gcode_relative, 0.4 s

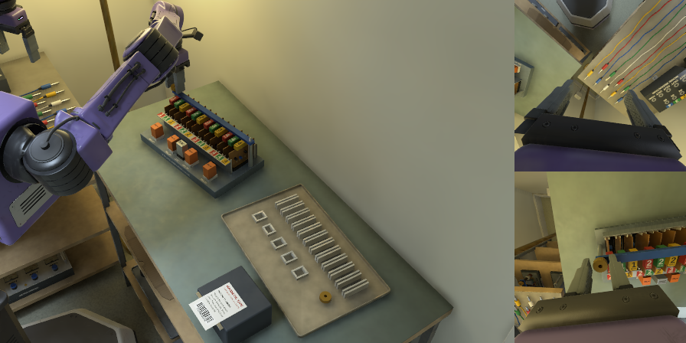R 640 -128 134, 0 0 -100, -33 -95 0, 33. L 443 217 266, 0 0 -100, 0 100 0, 94. Base. Camera -435 -858 1018, 66 29 -69, 40 -91 0

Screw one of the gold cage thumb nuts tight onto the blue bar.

T1 G91 G1 X0.3 Y-0.3 Z0.1 A0.3 B0.3 C35.2 S20.9
